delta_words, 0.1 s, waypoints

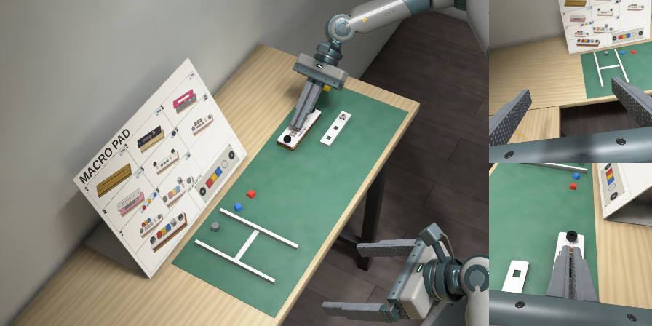R 77 1382 1292, -44 64 -64, -83 -2 55, 4. L 133 1103 664, -72 58 37, 50 7 86, 128. Base. Camera 1423, -3 76 64, 100 4 0

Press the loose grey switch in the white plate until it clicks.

R up 5 tipaway 1 tipright 2 open 10 L left 3 away 1 tipaway 0 B500500500
